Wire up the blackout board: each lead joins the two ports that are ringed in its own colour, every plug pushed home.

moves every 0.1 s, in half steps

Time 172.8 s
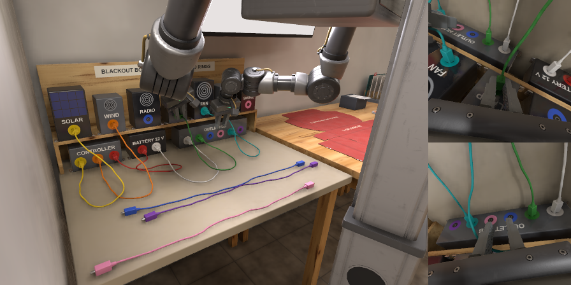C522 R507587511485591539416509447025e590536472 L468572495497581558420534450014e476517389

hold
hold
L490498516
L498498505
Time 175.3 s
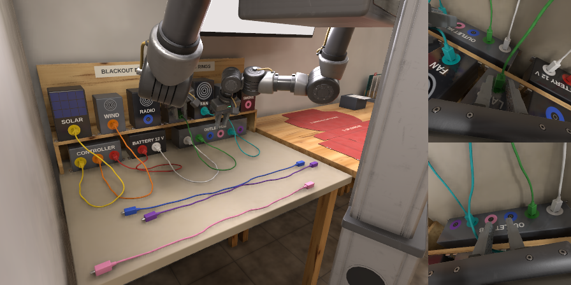C522 R507586511485591539416509447025e592536471 L468571494496580560421534449025e477520385

R525448461 L509470451501500497500
R528444457 L503494434498498487500
R530448458500504500500e520510468 L493522423494492479500e510532453
R538470465500514500500 L485536411488484477500
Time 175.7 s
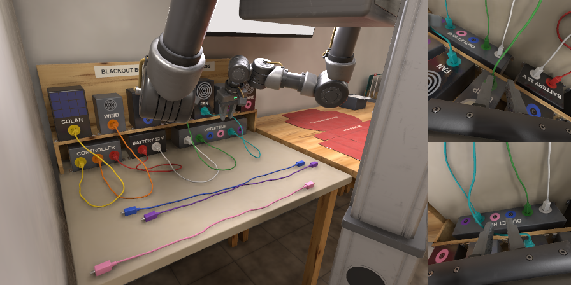C522 R514574502485591539415508447025e596538465 L469569481501581559425539447025e478527375

R546492470501524502500 L480534403485478479500
R553510476501532502500 L482530397483474484500
R558518478501538502500 L483524399481470489500
R560522477501540502500 L484520401479468495500
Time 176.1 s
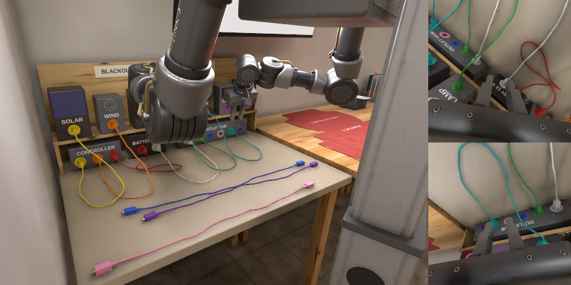C522 R524575496492591542406507466025e605535469 L465575461501587550441541430025e485534365

R559522475500538504500 L484518405479468497500
R558522473500538504500 L483518408479466499500
R557522471499538503500 L483516412481466503500
R559522470499540503500 L483516412479466504500
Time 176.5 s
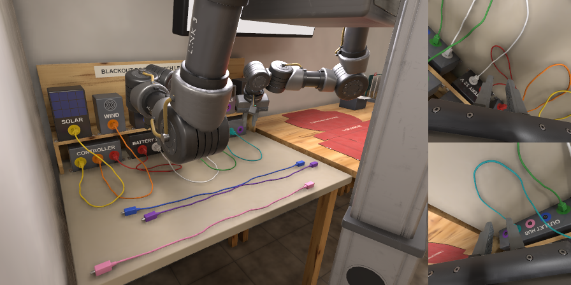C522 R536579491501590543400505493025e612532473 L461578442491593537460530414025e493538357

R559520470499540503500 L484516414480468505500
R556520470498538501500 L485514420483468506500
R556522470498538501500 L484514423483468506500
R555522468499538503500 L483514426482468509500
